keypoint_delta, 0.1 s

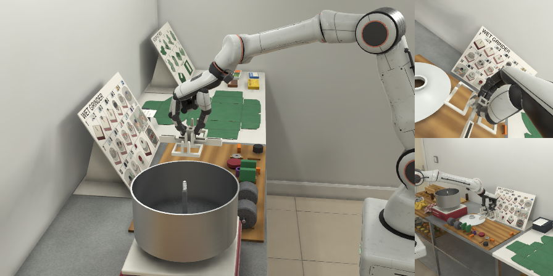R -48 597 1399, -2 100 1, -99 -2 12, 19, tips 21 45 176, 33 86 178, 9 86 177, -14 60 79, -31 59 73. Base. Camera 1541, 0 41 91, 100 -1 0

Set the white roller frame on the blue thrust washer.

R499453478487499502516500498t501513496i499495498m500494498r500500500l501500501 B500500500
